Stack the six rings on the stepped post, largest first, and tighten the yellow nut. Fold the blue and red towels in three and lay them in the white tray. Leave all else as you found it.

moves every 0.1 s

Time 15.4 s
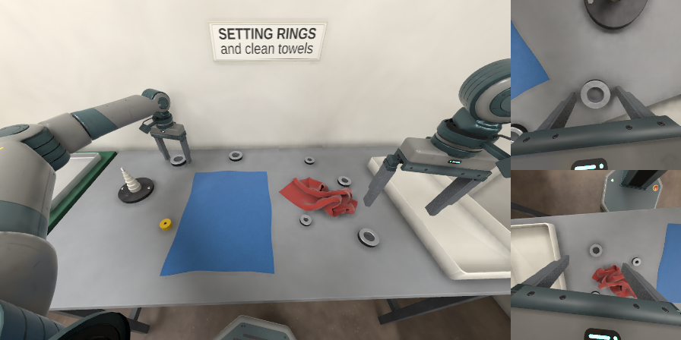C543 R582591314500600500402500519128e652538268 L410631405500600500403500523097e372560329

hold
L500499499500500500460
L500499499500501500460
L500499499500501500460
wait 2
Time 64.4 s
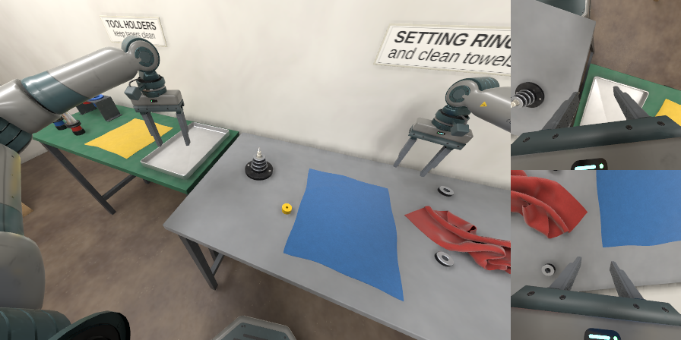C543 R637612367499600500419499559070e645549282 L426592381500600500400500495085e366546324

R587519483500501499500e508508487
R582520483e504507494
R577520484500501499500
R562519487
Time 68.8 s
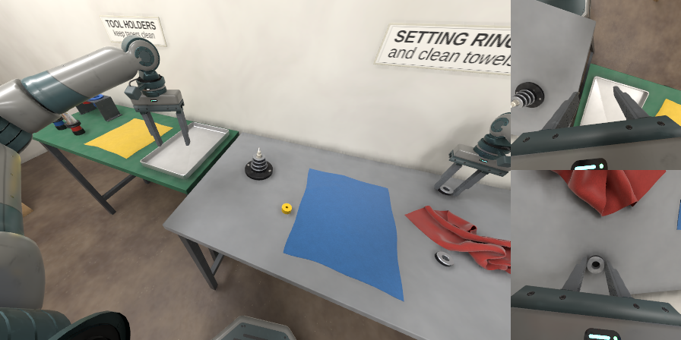C543 R675630361500600500420500560043e647557280 L426592381500600500400500495085e366546324

R445466508
R429467511
R420469512
R414473514
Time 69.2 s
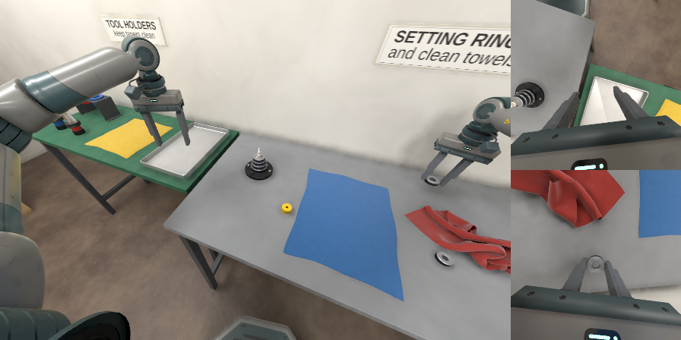C543 R655620364501600500420500560043e647552279 L426592381500600500400500495085e366546324

R412476514e486489520
R411478514e482488525
R410479514e478487529
R410481513
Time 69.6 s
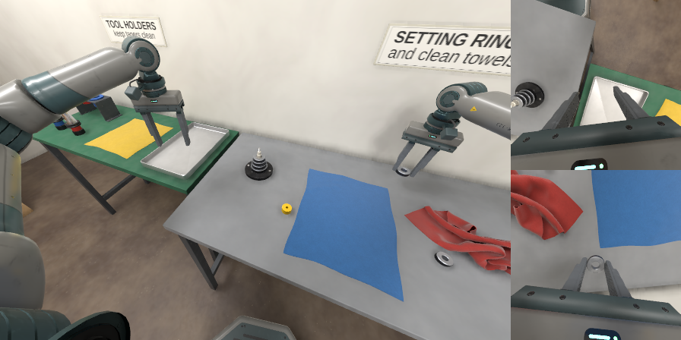C543 R628613369500600500420500560043e643549285 L426592381500600500400500495085e366546324

R410482514
R410483514
R410484514
R410484514
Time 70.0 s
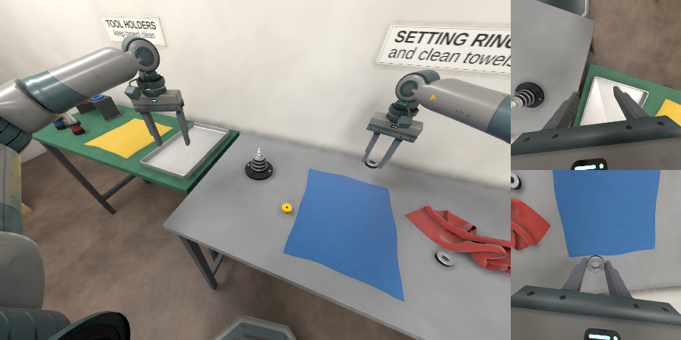C543 R603609374500600500420500560043e634545296 L426592381500600500400500495085e366546324

R410485514
R410485514
R410486514e444489540
R410487514
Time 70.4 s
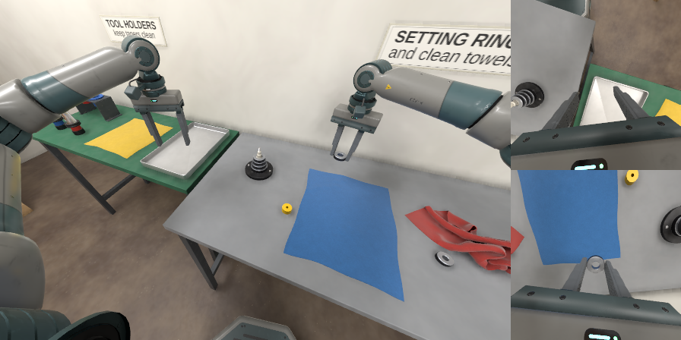C543 R570604379500600500420500560043e618543309 L426592381500600500400500495085e366546323

R411488514
R411489514
R411489514
R411489514
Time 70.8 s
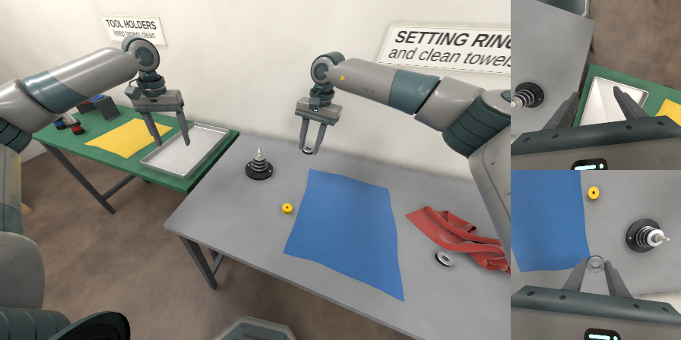C543 R542600384500600499420501560043e598540320 L426592381500600500400500495085e367546323

R411490514
R414492513
R420494512
R434497510
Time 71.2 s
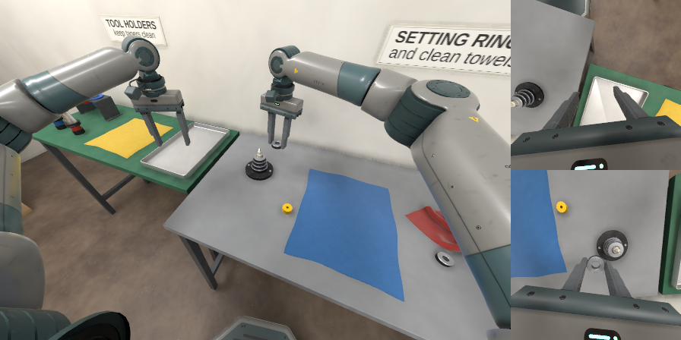C543 R517598389500600499420501560043e572538327 L426592381500600500400500495085e367546323

R450499507
R470500504
hold
hold
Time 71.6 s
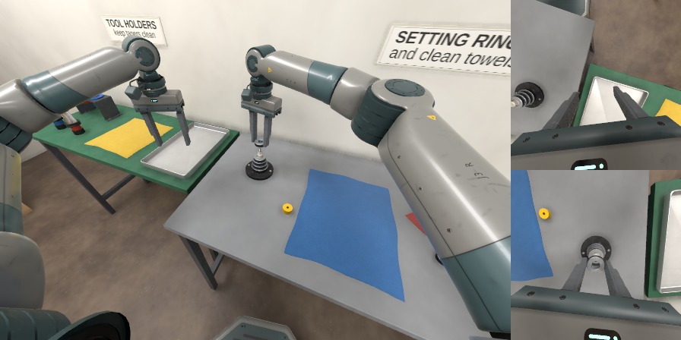C543 R501598391500600500420500560043e559538328 L426592381500600500400500495085e367545323

hold
hold
hold
hold
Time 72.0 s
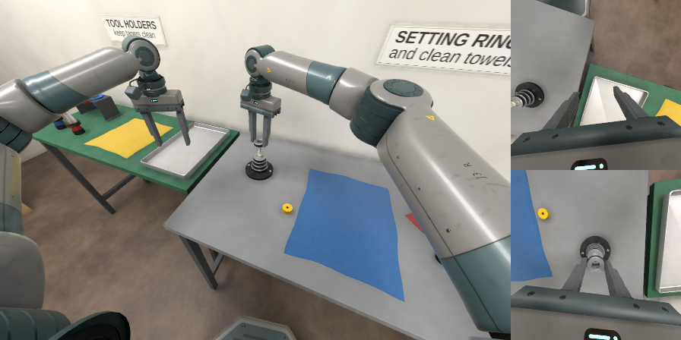C543 R501598391500600500420500560043e558538328 L426592381500600500400500495085e367545323

hold
R502499497
R503499497
hold
hold
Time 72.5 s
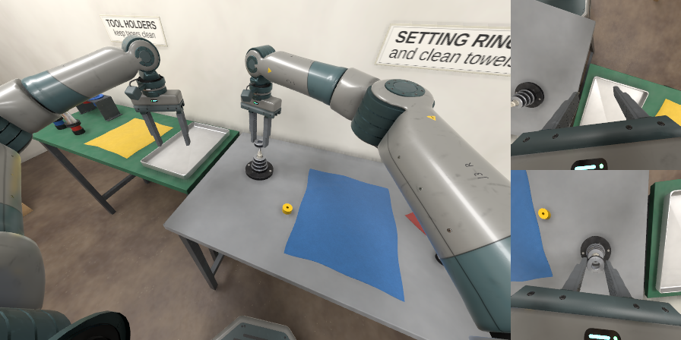C543 R501598391500600500420500560043e559538328 L426592381500600500400500495085e367545323

hold
hold
R501509498
R501519499
R501527499
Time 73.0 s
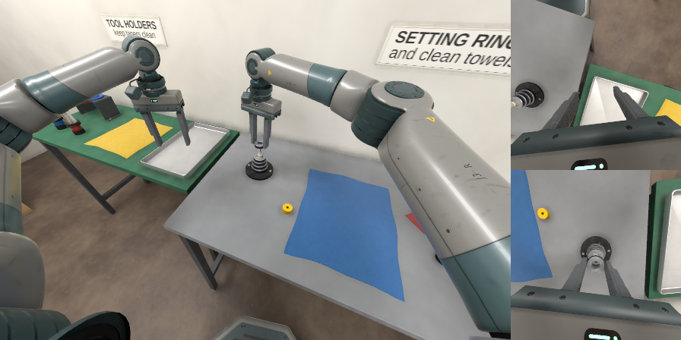C543 R501601391500600500420500560043e559540329 L426592381500600500400500495085e367546324

R501527500
R501524499
R501519499
R501515498
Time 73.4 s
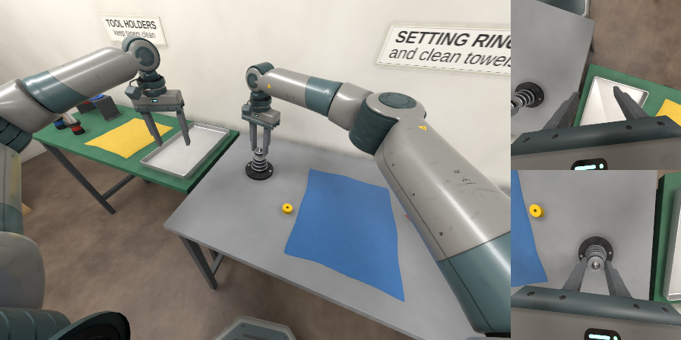C543 R501609391500600500420500560043e560545329 L426592381500600500400500495085e367545323

R501513498
R501510499
hold
hold
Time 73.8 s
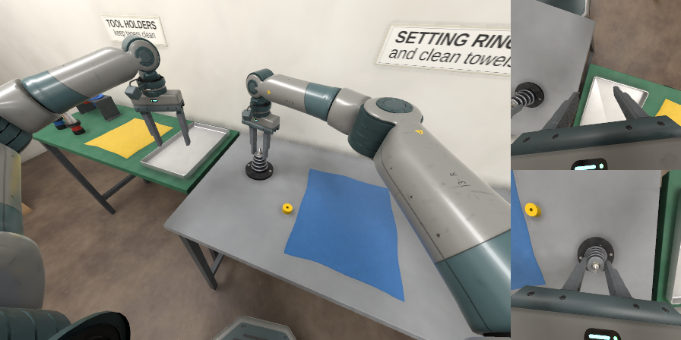C543 R501613391500600500420500560043e560547329 L426592381500600500400500495085e367546324

hold
hold
R501500499500500500522
R501499499
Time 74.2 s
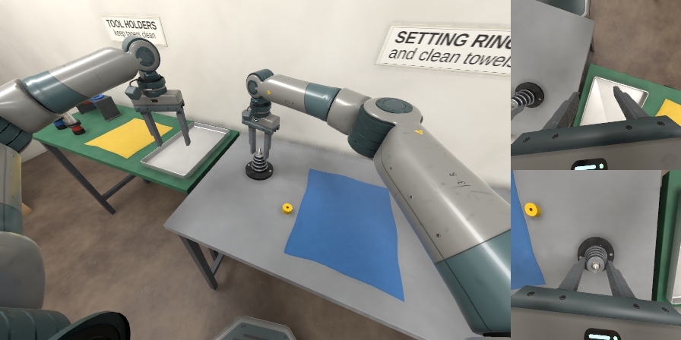C543 R501613392500600500420500560064e560547329 L426592381500600500400500495085e367546324

hold
R501495498
R501486498
R502474497
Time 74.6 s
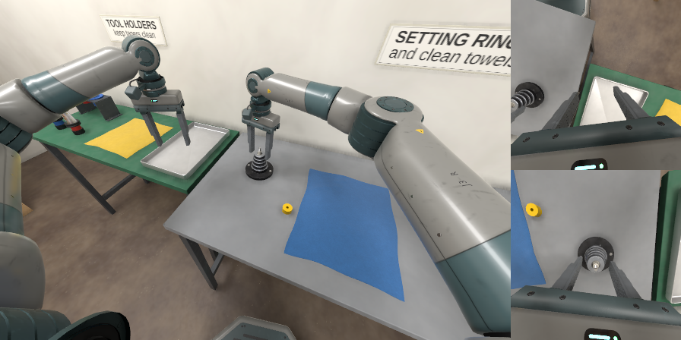C543 R501612391500600500420500560065e560546329 L426592381500600500400500495085e367545323

R508460493
R518451486
R536457474
R552469462
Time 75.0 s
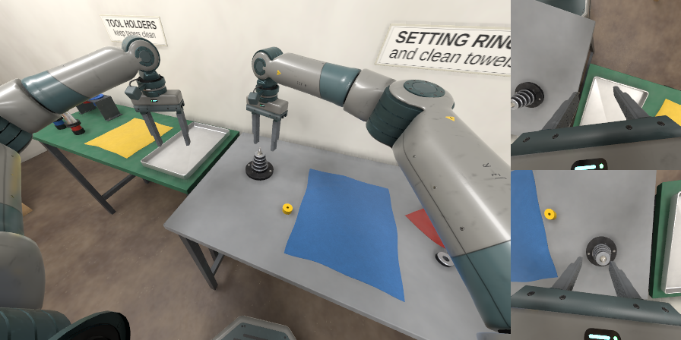C543 R508598387500600500420500560065e567539328 L426592381500600500400500495085e367545323

R564484453
R570494449
R571500447e583499472
R571503447
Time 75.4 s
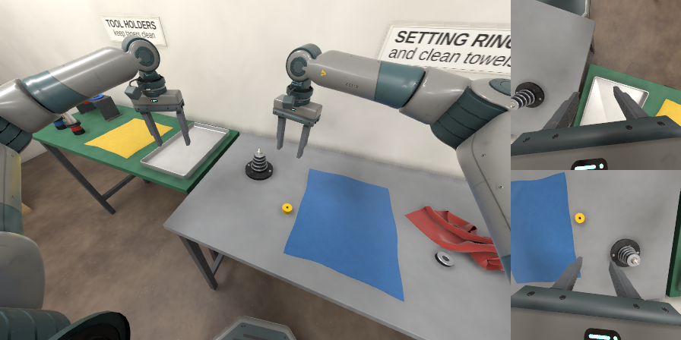C543 R529595372500600501420499560065e594536321 L426592381500600500400500495085e367545323

R571506447
R571508447
R571510447
R571510447
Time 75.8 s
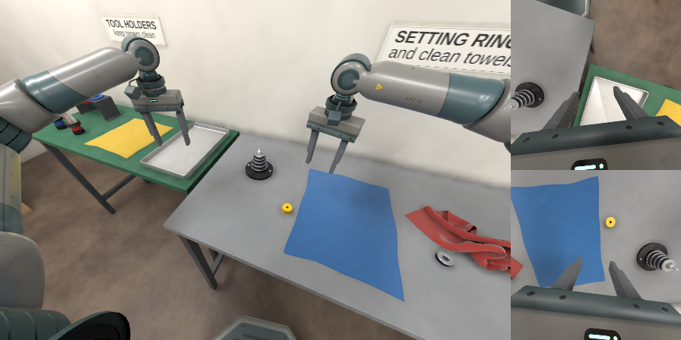C543 R548597358500600501420499560065e618538309 L426592381500600500400500495085e367546324

R570511447e564509446
R570512447
R570513447
R570514447
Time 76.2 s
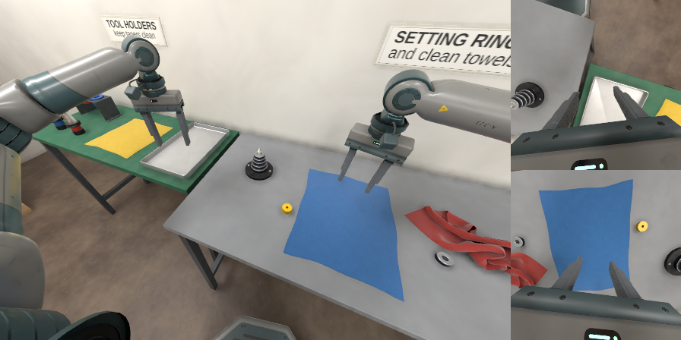C543 R573601339500600501420499560065e639541290 L426592381500600500400500495085e366546324

R570515448
R570516448 L500499499
R570516449e539514423
R569516449
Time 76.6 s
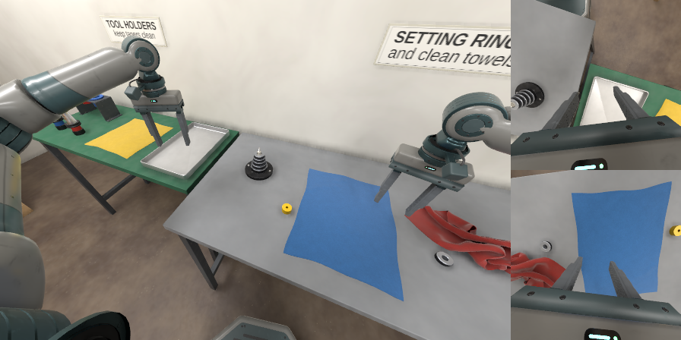C543 R595607324499600501420499560065e654546266 L426592381500600500400500495085e366546324

R568517449
R567518449
R564519452
R559519456
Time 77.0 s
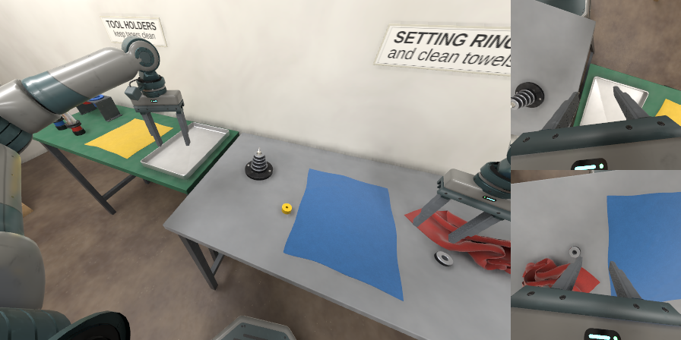C543 R617613308499600500420499560065e662551240 L426592381500600500400500495085e366546324

R548518463
R536515472
R521510483
hold
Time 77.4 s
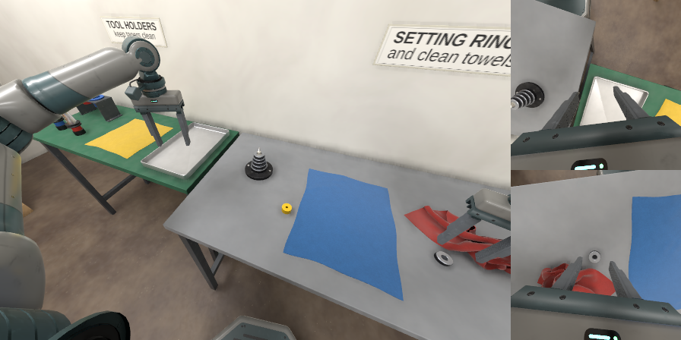C543 R628618300499600500420500560065e663554223 L426592381500600500400500495085e366546324

R503501497
hold
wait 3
R499499500
hold
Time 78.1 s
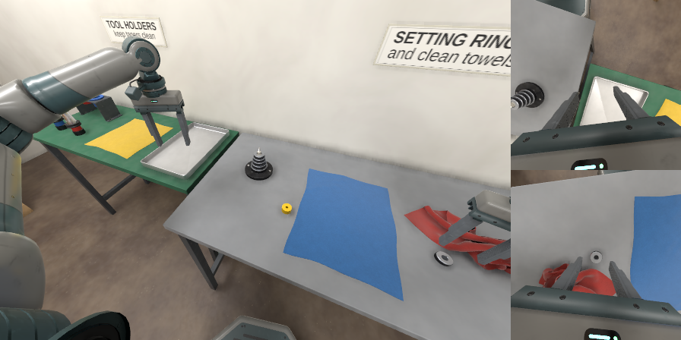C543 R628618300500600500420500560065e664554222 L426592381500600500400500495085e366546324

hold
R499499500
hold
hold
R499508499
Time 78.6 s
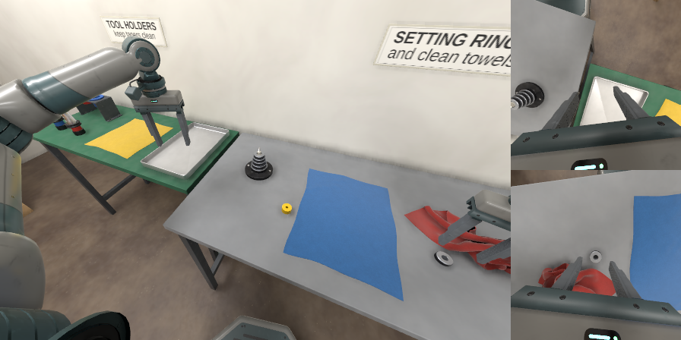C543 R628618300500600500420500560065e664554223 L426592381500600500400500495085e366546324

R499518499
R499526498
R500530498
R499529499
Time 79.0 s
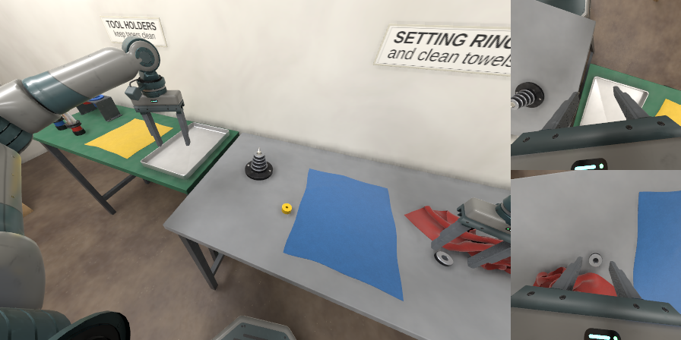C543 R628625300500600500420500560065e664555223 L426592381500600500400500495085e366546324

R499527499
R499519499
hold
hold
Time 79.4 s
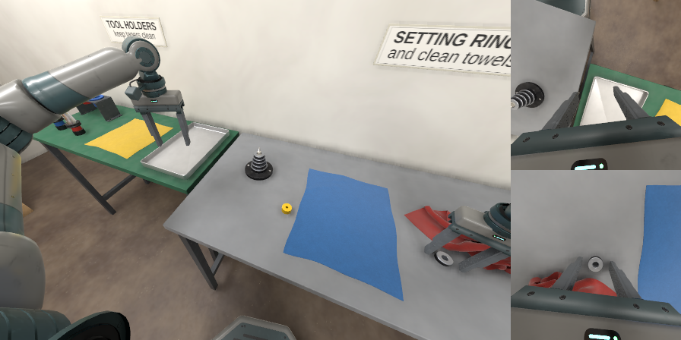C543 R628632300500600500420500560065e664557223 L426592381500600500400500495085e366546324

hold
hold
R500499499501500500460
R500499499500500500460
R500499499500500500460
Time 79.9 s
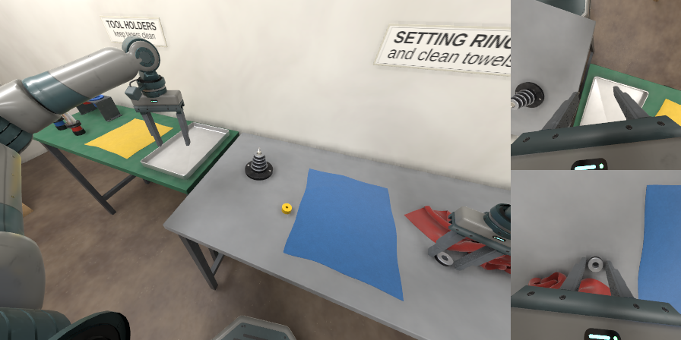C543 R628632300500600500420500560038e664557222 L426592381500600500400500495085e366546324

R499499499500500500462
hold
hold
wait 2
R494489503
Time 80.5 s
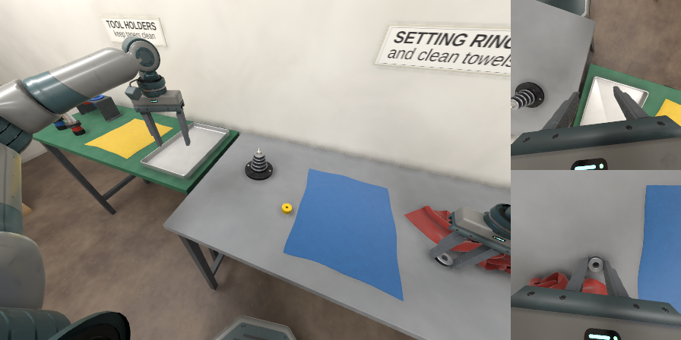C543 R628632300500600500420500560037e664557223 L426592381500600500400500495085e366546324

R487480509
R472470520e499492535 Le501501501
R458467529e495489553
R445466539e492488570
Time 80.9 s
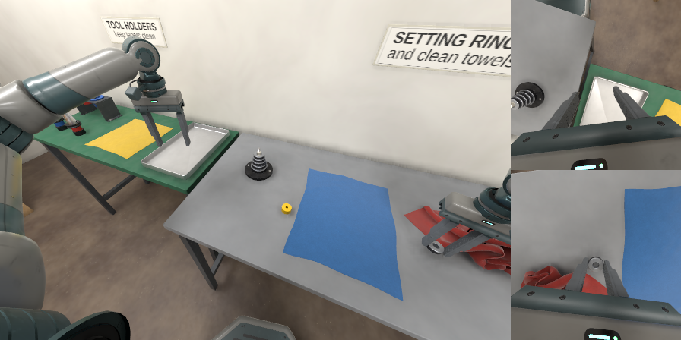C543 R619624306500600500420500560037e663555231 L426592381500600500400500495085e366546324

R438469544e486487580
R433472547e480486585
R431475548
R429477548
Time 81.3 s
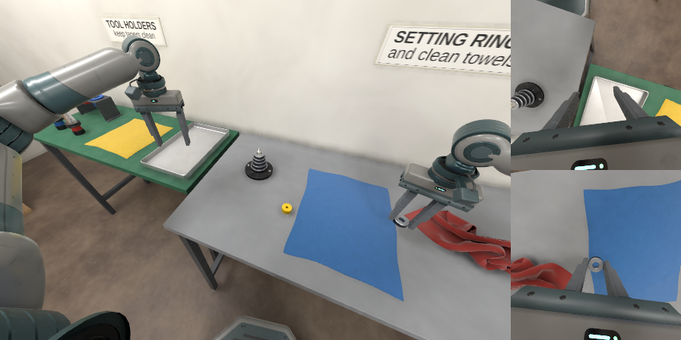C543 R598615321500600500420500560037e658550257 L426592381500600500400500495085e366546324

R429478549
R429480549e455485580
R429481550
R429482549
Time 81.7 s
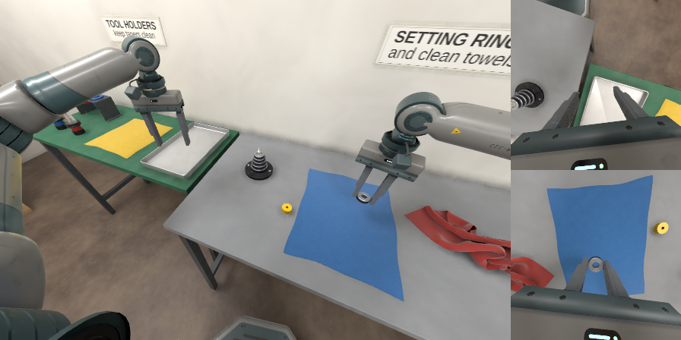C543 R576609337500600499420501560037e645546283 L426592381500600500400500495085e366546324

R429483550
R428484549
R428485550
R428485550e431490553
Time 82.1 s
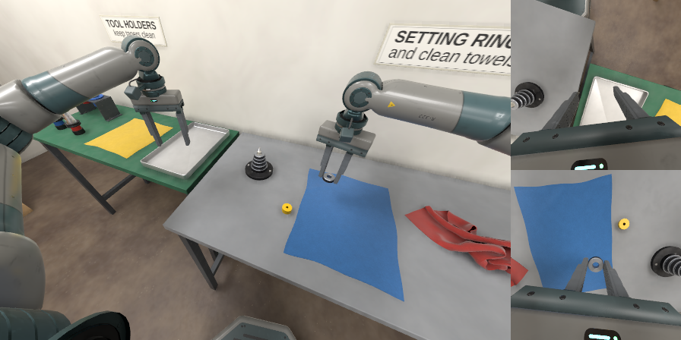C543 R553604354500600499420501560037e625542304 L426592381500600500400500495085e367546324

R429486550e428491548
R429487550e423490544
R430488550
R430488550
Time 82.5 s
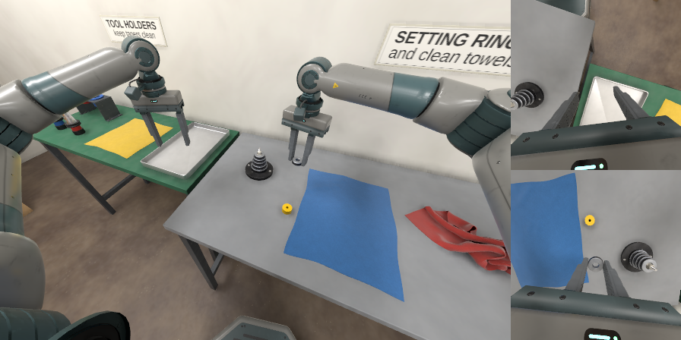C543 R533601368500600499420501560037e601539319 L426592381500600500400500495085e367546323

R430489550
R433491548
R438494544
R450497536
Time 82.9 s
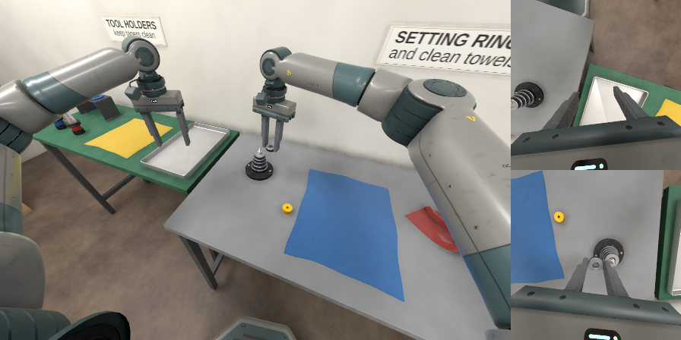C543 R509598385500600498420501560037e574538327 L426592381500600500400500495085e367546323

R462499528
R478500517
hold
hold
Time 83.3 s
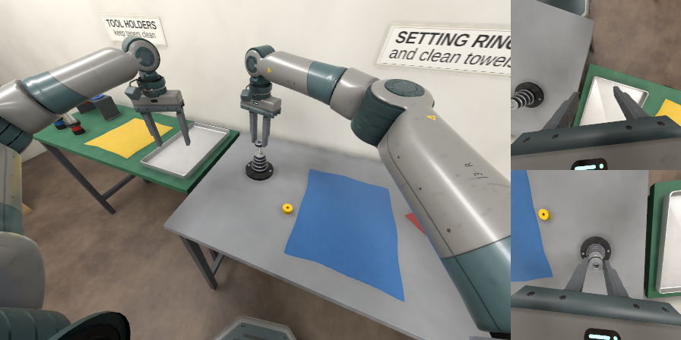C543 R501598391500600500420500560037e559538328 L426592381500600500400500495085e367546323

hold
hold
hold
hold
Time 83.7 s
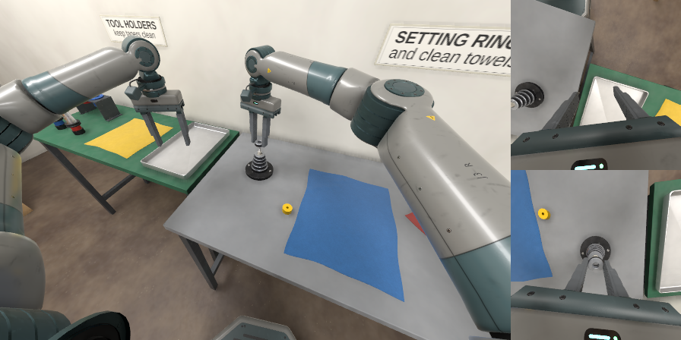C543 R501599391500600500420500560037e559538328 L426592381500600500400500495085e367546323

hold
R502499498
hold
hold
hold
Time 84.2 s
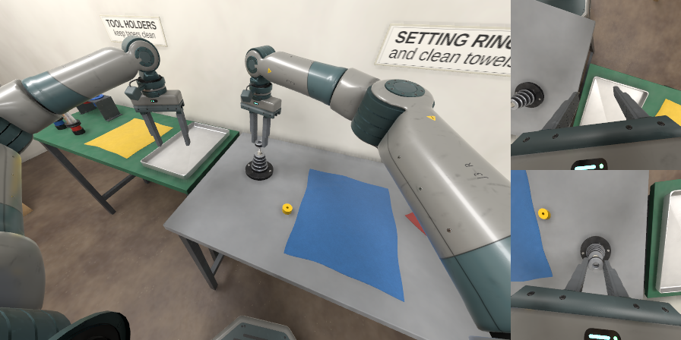C543 R501599391500600500420500560037e559538328 L426592381500600500400500495085e367546323

R502506499
R503513499
R503519499
R502519499
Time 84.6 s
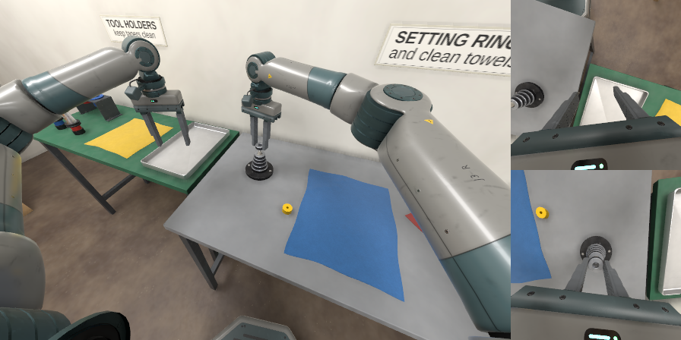C543 R501603391500600500420500560037e560540329 L426592381500600500400500495085e367546323

R501517499
R501515499
R501513499
R501511499
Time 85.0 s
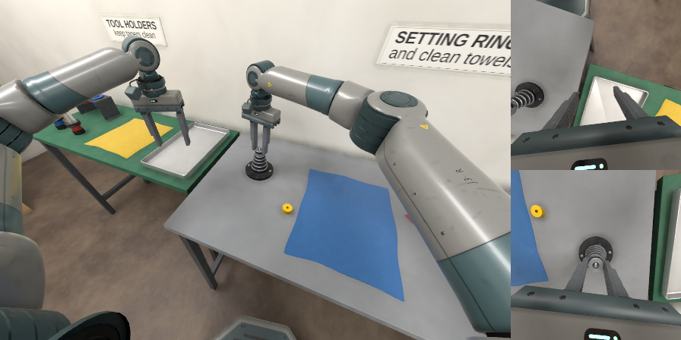C543 R501608391500600500420500560037e560544329 L426592381500600500400500495085e367546324

R502509499
hold
hold
R502500499500500500522
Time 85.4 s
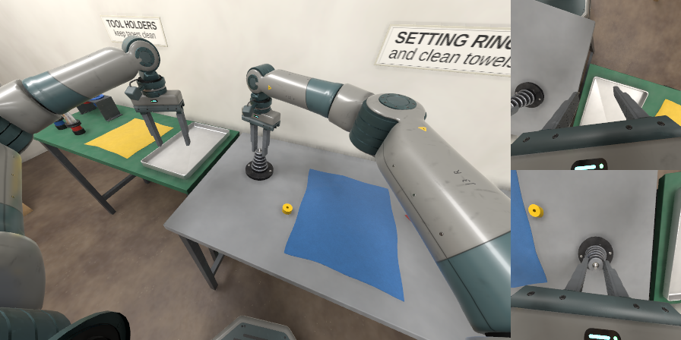C543 R501609392500600500420500560037e560545329 L426592381500600500400500495085e367546324

R502499499
hold
R501495498 L502498498
R500486498 L510494494501499500500
